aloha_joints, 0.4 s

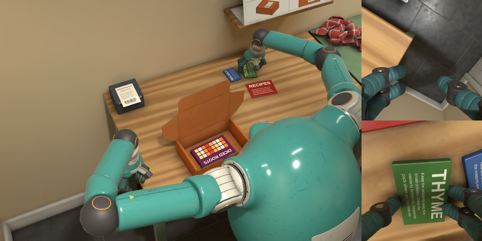R joints 71 54 -62 60 72 -67 -43, 634 -372 19, 25 -7 -97, 41 91 5, 52, tips 0 -34 145, 12 38 147, -12 32 146. L joints 28 108 -26 132 98 -72 -27, 300 378 137, -1 0 -100, -35 94 0, 36, tips 0 27 146, 12 -26 147, -12 -27 147. Torso joints 472. Base. Camera -435 618 1364, 55 -32 -77, -52 -85 -2
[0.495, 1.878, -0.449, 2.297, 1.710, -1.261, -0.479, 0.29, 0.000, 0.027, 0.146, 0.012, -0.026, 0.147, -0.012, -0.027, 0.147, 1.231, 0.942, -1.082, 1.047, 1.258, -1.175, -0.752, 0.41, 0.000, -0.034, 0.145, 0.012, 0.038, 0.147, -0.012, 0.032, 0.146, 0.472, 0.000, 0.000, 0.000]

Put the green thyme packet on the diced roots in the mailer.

[0.494, 1.878, -0.450, 2.297, 1.710, -1.260, -0.479, 0.29, 0.000, 0.027, 0.146, 0.012, -0.026, 0.147, -0.012, -0.027, 0.147, 1.239, 0.991, -1.070, 1.144, 1.259, -1.220, -0.704, 0.29, 0.000, -0.025, 0.144, 0.012, 0.029, 0.145, -0.012, 0.026, 0.146, 0.472, 0.000, 0.000, 0.000]
